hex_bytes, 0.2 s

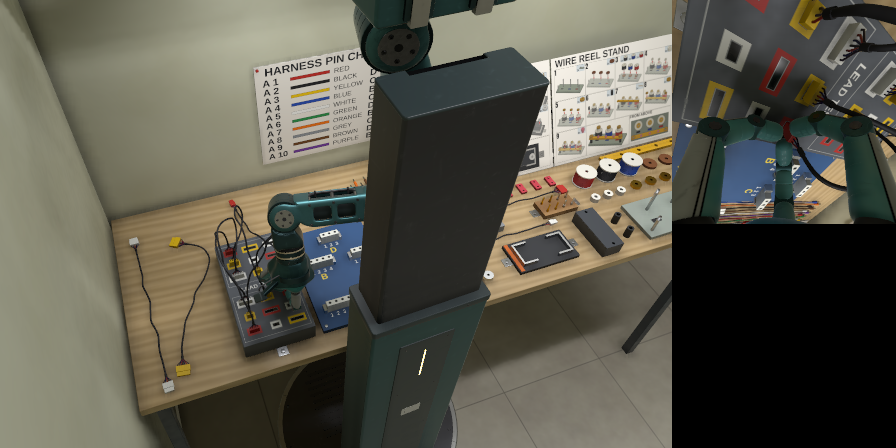R -90 1089 769, -11 97 22, -32 -24 92, 12, tips 0 -10 136, 14 8 139, -14 8 139. Base. Camera 1924, 1 75 67, 100 -2 0

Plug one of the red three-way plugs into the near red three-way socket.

8047F8815800800800FFF8008008007FA7FA7F38077F97F3800800800
